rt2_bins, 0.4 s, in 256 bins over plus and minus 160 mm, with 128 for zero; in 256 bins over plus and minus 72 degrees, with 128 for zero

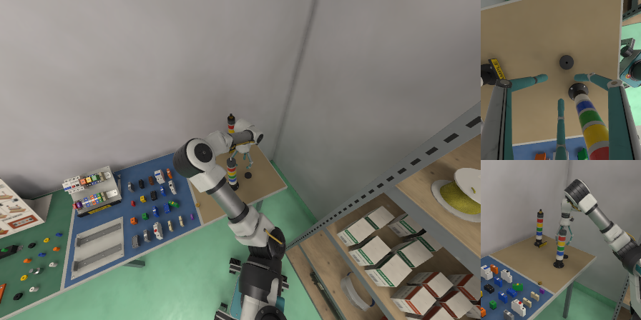R 277 -645 130, 0 1 -100, -1 100 1, 65, tips 0 -39 200, 33 20 199, -34 20 200. Base. Head -74 53. Camera 130 -80 948, 17 -58 -80, -96 -28 0

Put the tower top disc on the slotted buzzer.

0 105 128 75 127 128 119 161 128 128 128 128 128 128 128 128 128 128 128 128 128 128
